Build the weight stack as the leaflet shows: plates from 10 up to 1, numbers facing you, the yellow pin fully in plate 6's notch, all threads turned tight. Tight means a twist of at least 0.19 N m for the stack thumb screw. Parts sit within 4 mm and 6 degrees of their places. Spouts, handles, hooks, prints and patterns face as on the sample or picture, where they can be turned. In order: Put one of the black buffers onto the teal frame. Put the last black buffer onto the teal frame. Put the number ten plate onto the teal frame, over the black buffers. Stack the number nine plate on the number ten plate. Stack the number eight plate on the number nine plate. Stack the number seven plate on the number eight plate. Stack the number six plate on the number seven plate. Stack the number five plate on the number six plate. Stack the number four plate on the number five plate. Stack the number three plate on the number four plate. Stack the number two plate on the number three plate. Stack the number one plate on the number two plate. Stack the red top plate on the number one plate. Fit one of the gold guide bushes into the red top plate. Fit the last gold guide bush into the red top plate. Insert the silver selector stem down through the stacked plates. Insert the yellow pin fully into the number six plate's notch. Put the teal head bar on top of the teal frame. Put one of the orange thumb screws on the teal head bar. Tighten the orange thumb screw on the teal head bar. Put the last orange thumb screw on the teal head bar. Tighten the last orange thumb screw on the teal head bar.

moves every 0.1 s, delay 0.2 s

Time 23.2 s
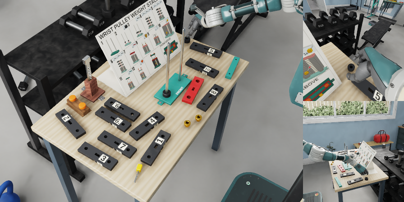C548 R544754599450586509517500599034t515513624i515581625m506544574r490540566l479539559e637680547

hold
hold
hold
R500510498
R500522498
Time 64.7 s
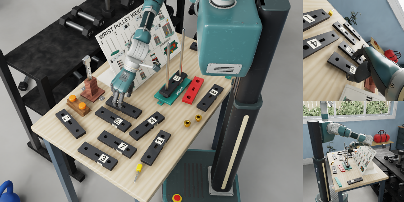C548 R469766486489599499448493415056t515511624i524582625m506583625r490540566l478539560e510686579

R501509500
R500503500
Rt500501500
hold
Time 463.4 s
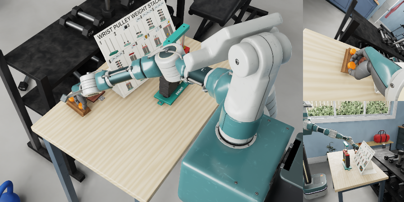C548 R425764482499600500443499582021t515529624i524565625m506565624r490540560l479540554e516681452

R501484499r500501497l500501498
R501473499
R501466499
R505460502500498500500t501519494r500501499l500501499
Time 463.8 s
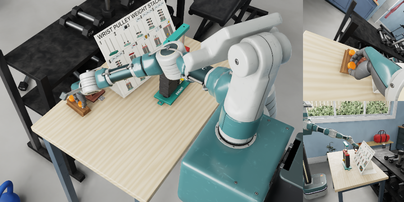C548 R425759482499600500443499582021t515529624i524565625m505565624r490541557l478541552e518678455

R513458508500494500500
R521459514500490500500e530475521
R526462518500487500500r499501499
R525468517500488500500
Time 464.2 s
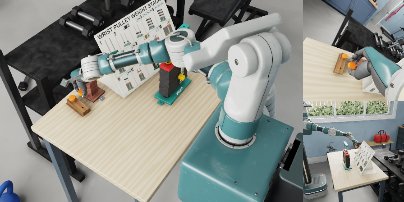C548 R430742485498600500437499577021t515529624i524565625m505565624r490541557l478542551e527669462

R520475513500490500500
R512484507499494499500
R505492503500497499500
R501498500500499500500
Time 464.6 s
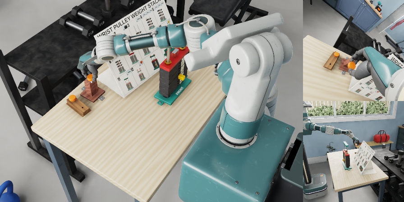C548 R439731492499600500426499568021t515529624i524565625m505565624r490542556l478542551e539663467

hold
hold
hold
B499500500
B491500499
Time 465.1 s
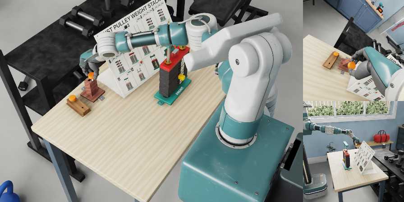C548 R439731492499600500426499567021t515529624i524565625m505565624r490542556l478542551e539663467

B477499498
B461499497
B449499496
B442499495
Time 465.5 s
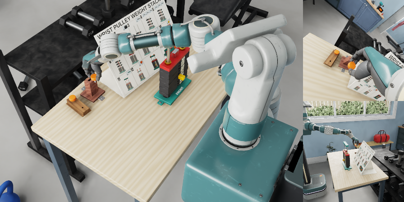C548 R446732489499600499426500567021t515529624i524565625m505565624r490542556l478542551e547663464

R500499498 B442499496
B448499497
B459499497
B474500498
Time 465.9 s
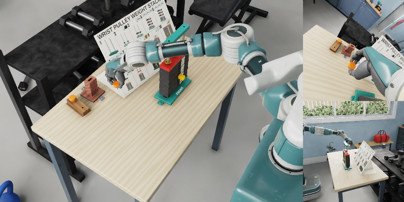C548 R469730477498600500427499568021t515529624i524565625m505565624r490542556l478542551e568663451

hold
hold
hold
hold
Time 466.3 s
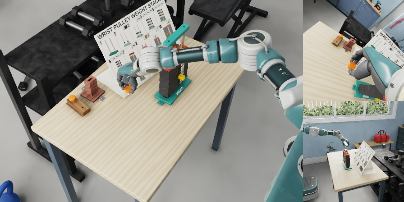C548 R475731473499600500427499568021t515529624i524565625m505565624r490542556l478542551e574663447

hold
hold
hold
hold
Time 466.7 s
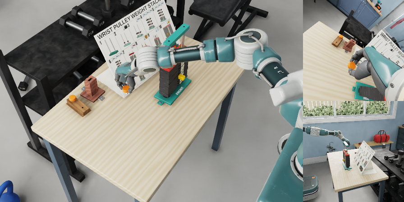C548 R474731474499600500427499568021t515529624i524565625m505565624r490542556l478542551e574663447

hold
hold
R502498499
R507490503500497500500
R513481509500494500500
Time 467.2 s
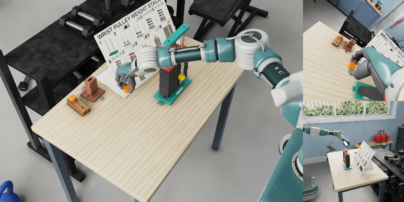C548 R474731474499600500427499568021t515529624i524565625m505565624r490542556l478542551e574663447

R520470515500491500500
R525464518500489500500
R528459519500487500500
R529457518500486500500
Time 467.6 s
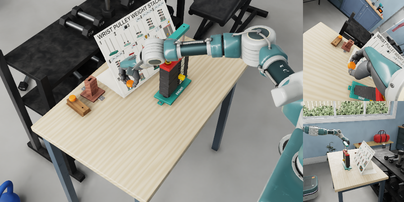C548 R482720480499600500419499559021t515529624i524565625m505565624r490542556l478542551e583659449

R529455516500485500500
R528455515500484500500e522487501
R528455514500483500500
R529456515500482500500
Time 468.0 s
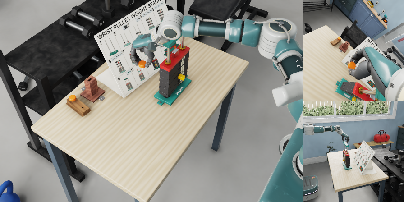C548 R494702487499600499409499541021t515529624i524565625m505565624r490542556l478542551e595653450

R532459517500482500500
R533463520500483500500
R532475522500486499500
R527488522501490499500
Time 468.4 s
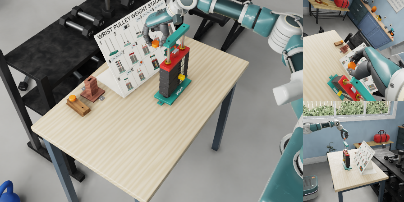C548 R507685495498600499401499517021t515529624i524565625m505565624r490542556l478542551e600650450

R517504515501495500500
R507514505500498500500
R502512500
Rt503518495m500491497r500501500
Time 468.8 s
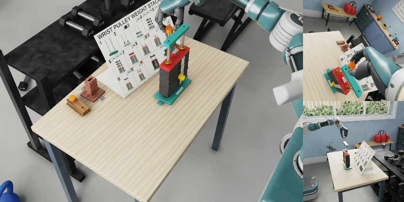C548 R514684502498600499400499507021t514529624i524565625m505565624r490542556l478542551e600651450

R500500498
hold
hold
hold
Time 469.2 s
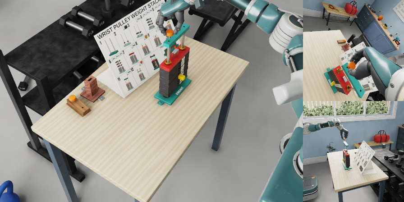C548 R515686503499600499400499507021t515529624i524565625m506565624r490543556l478542551e600651450

R500501498
R500502499t501519494m500492496
R500503499
R500504499
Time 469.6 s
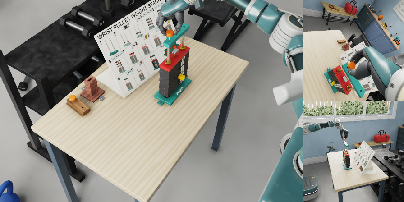C548 R514687503499600499400499507021t515529624i524565625m506565624r490543556l478542551e600651450

R500504499
R500503499
R500503499
R500503498
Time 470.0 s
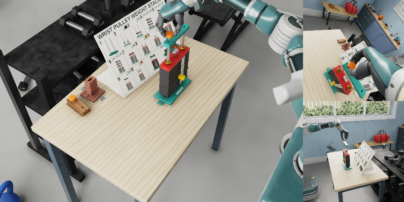C548 R514689503499600499400499507021t515529624i524565625m506565624r490543556l478542551e600652450

R500502498
R501502498
hold
hold
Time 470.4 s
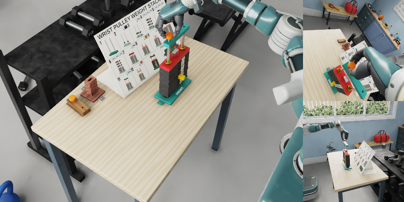C548 R514691503499600499400499507021t515529624i524565625m506565624r490543556l478542551e600653450

R500499498
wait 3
R501501498
R501503497
R501504497
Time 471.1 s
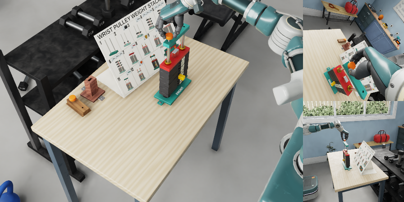C548 R514691503499600499400499507021t515529624i524565625m506565624r490543556l478542551e600653450

R501504498
R501504498
hold
hold
